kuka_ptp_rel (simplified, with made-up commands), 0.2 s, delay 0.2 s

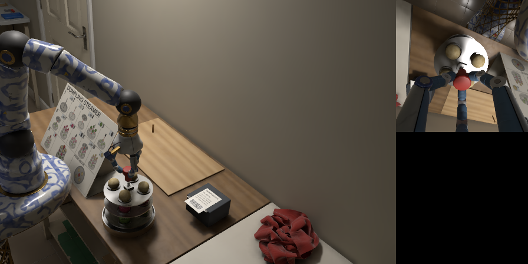R joints 92 9 49 114 -6 61 -121, 315 -264 1082, 1 3 -100, 17 99 3, 29, tips 0 -22 146, 19 12 146, -21 12 146. Torso joints 577. Base. Camera -189 -1107 1861, 58 62 -53, 76 -64 9

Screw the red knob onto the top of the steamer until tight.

PTP_REL {A1 -0.02, A2 0.02, A3 0.00, A4 -0.08, A5 -0.01, A6 0.08, A7 0.02}
GRIP(14.3)
